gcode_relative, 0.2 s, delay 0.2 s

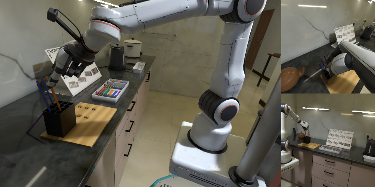R 630 276 1089, 41 38 -83, 72 -70 4, 0, tips 21 56 176, 23 79 178, 9 62 97, -14 58 86, -30 57 78. Base. Camera 162 647 1309, 31 -85 -42, -92 -37 9

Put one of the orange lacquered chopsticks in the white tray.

G91 G1 X1.9 Y2.6 Z14.5
M100 (middle) 0.1 0.2 -3.4
M100 (ring) 0.3 0.6 -1.1
M100 (little) -0.5 1.0 -2.8
